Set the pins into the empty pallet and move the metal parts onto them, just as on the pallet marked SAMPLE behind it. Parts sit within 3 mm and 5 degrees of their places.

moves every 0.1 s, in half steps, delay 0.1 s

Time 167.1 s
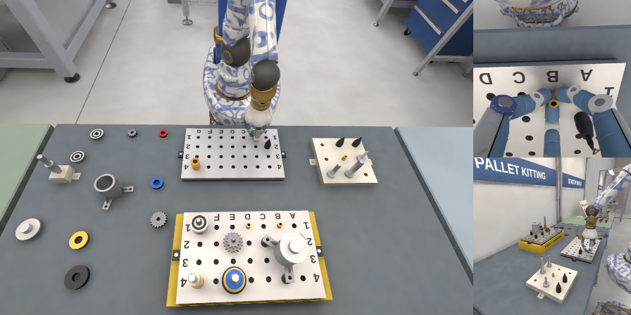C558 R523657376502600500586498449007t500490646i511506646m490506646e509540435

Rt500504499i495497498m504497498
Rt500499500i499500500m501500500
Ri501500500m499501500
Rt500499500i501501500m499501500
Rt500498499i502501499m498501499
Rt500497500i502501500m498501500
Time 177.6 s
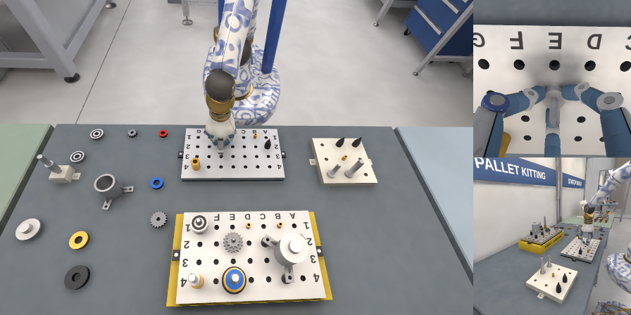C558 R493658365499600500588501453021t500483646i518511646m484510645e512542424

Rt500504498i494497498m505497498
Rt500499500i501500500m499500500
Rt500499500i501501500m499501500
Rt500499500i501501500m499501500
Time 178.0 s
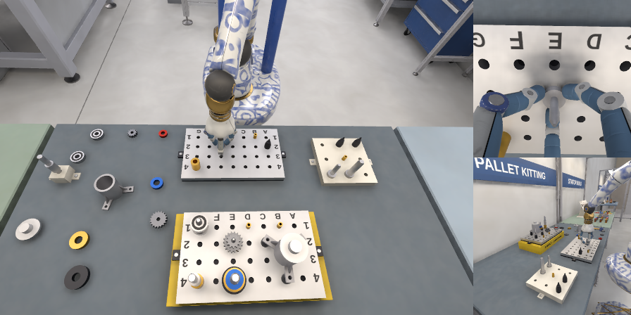C558 R493658365499600500588501453025t500481647i519511646m483510646e512542424

Rt500498500i502501500m499501500
Rt500493500i505503500m495503500
Rt500490500i507504500m492504500
Rt500493500i508504500m492504500
Ri507503500m493503500
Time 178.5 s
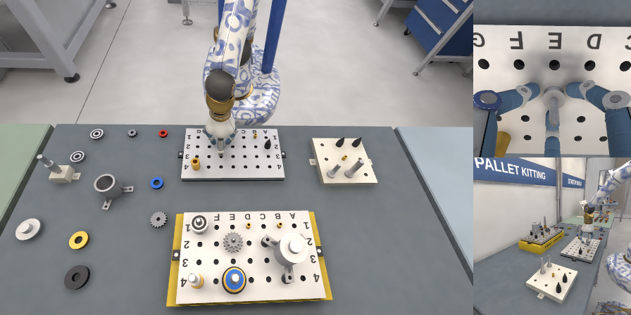C558 R493658365499600500588501453038t500473647i524515646m478513646e512542424

Rm495503501
hold
Ri501500501m498501501
Ri497498500
Ri495498500
R500498500i495497500m499500501
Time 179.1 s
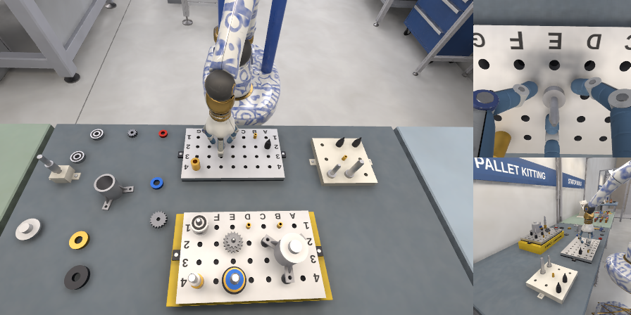C558 R493658365500600500588501453046t500472647i529517647m473516646e512542424

R500486500m500500501
R500470500m502499500
R500452500i499500500m503498500
R506440500
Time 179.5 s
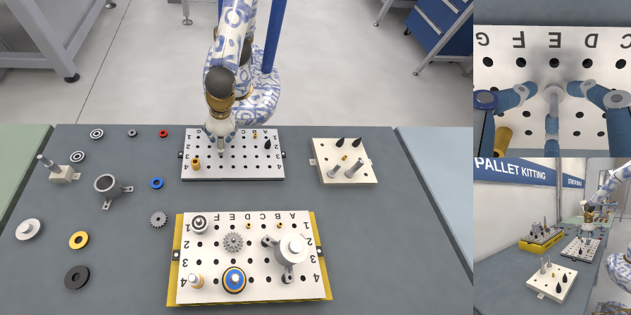C558 R493655365499600500588501453042t500472647i525514646m473515647e510542427

R528444500m502499500
R552456501
R578470501
R594482504
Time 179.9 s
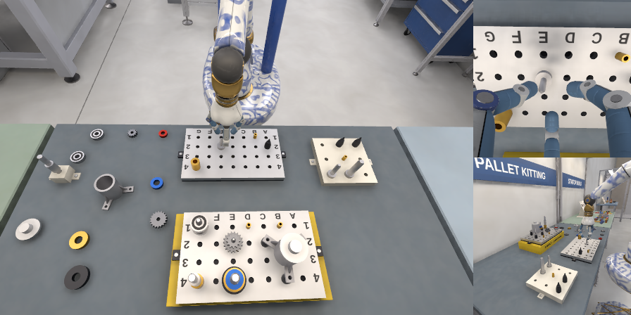C558 R499643366499600500588501453040t500472647i524514646m475514647e505540436

R602490504
R605494506
R605496506500502498500
R603498506
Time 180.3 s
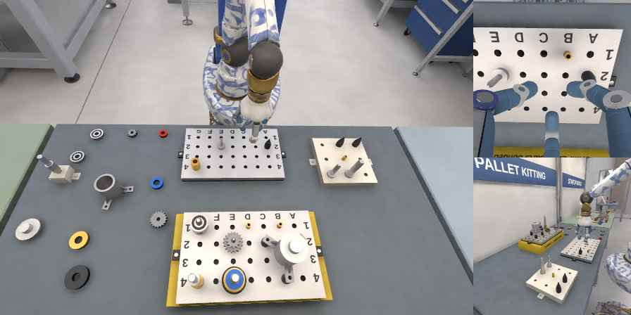C558 R521640367499600500588501453040t500472647i524514646m475514647e507540437

R604500504
R606500504
R604498504
R604498504
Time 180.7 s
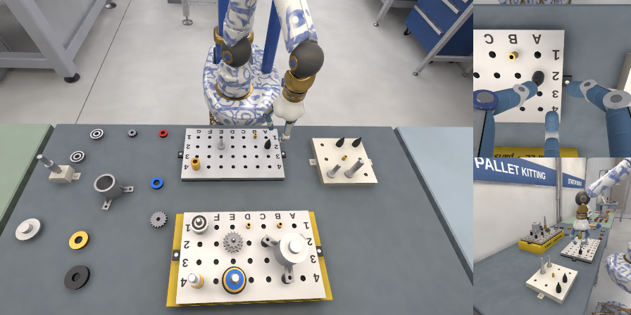C558 R543640368499600500588501452040t500472647i524514646m476514647e514541434

R604500504500502498500
R604500504e559516486
R605500506
R607500506
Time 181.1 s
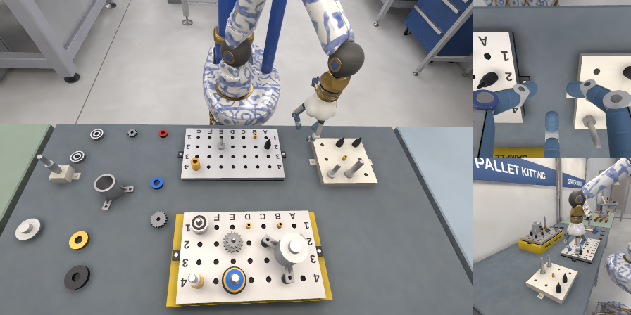C558 R566639369499600501587501451040t500472647i524514646m476514647e525543430

R604500504
R604500504
R604502504
R602506502498502498500
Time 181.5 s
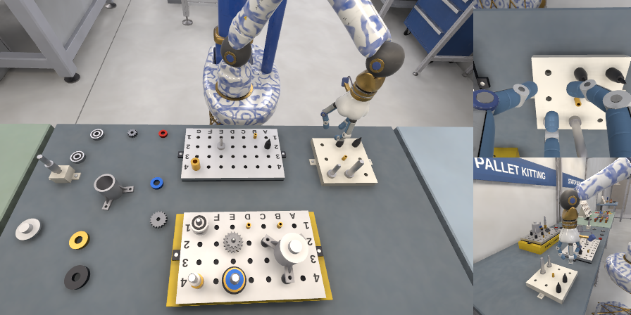C558 R589639371499600501587501452040t500472647i524514646m476514647e539549427

R596512502
R584520503
R556526501500500498500
R528526500
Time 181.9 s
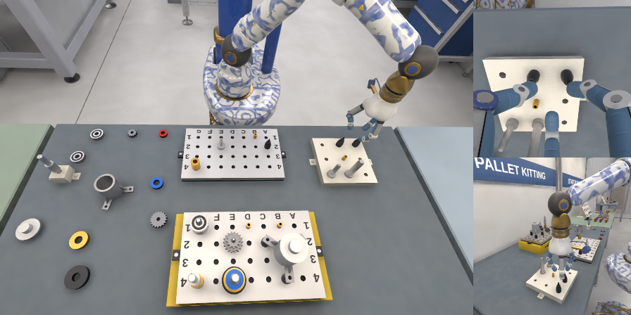C558 R610641372499600500587501451040t500472647i524514646m476514647e552557423

R508516500
hold
hold
hold
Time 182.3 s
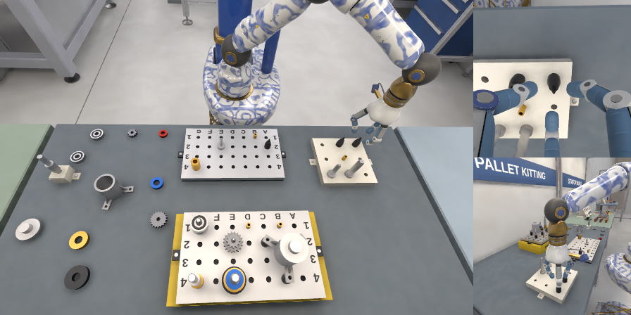C558 R613645372500600500587500451040t500472647i524514646m476514647e555560422

R502514498
R502532498e514512501
R502546498
R500550500
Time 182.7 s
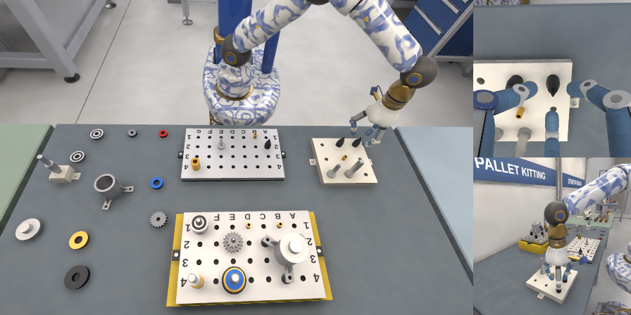C558 R614648371500600500587500451040t500472647i524514646m476514647e556561422

R498540500
R500526500
hold
R500502500
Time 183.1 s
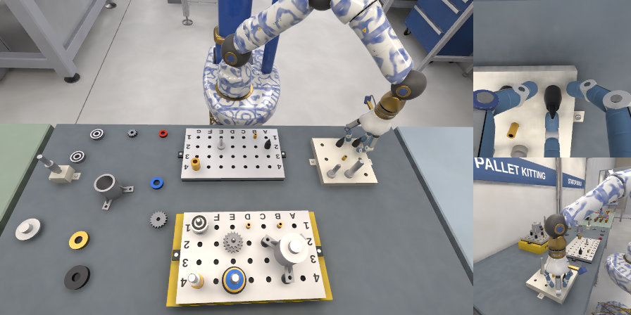C558 R614657371500600500587500451040t500472647i524514646m476514647e558563421

hold
hold
Rt500505500i496497500m505497500
hold
Rt500505500i496497500m505497500
